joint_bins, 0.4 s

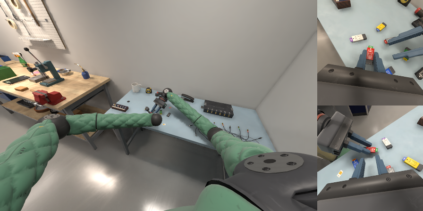R joints 33 36 -24 84 -83 100 -82, 781 -285 56, -25 76 -60, 95 32 0, 31. L joints 76 5 -107 96 -157 84 106, 755 -226 33, 77 0 -64, 1 -100 0, 21. Torso joints 761. Camera 144 -42 682, 71 -32 -63, -42 -91 0

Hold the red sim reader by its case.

128 128 128 128 128 128 128 73 142 141 113 141 121 75 105 1 128
